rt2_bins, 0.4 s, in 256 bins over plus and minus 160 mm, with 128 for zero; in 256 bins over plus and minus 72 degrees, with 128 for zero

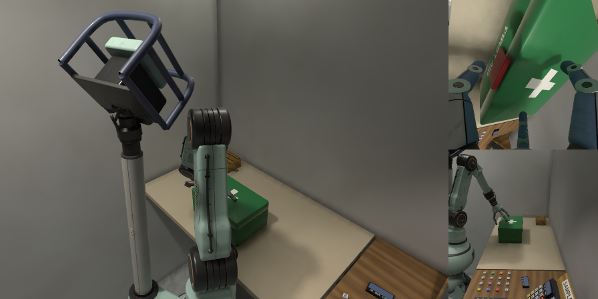R 355 197 154, 44 -17 -88, 83 -30 47, 136, tips 0 -76 147, 66 38 147, -66 38 147. Base. Camera -461 -282 962, 75 41 -51, 47 -88 -1

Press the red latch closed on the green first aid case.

0 117 132 194 140 163 130 0 128 128 128 128 128 128 128 128 128 128 128 128
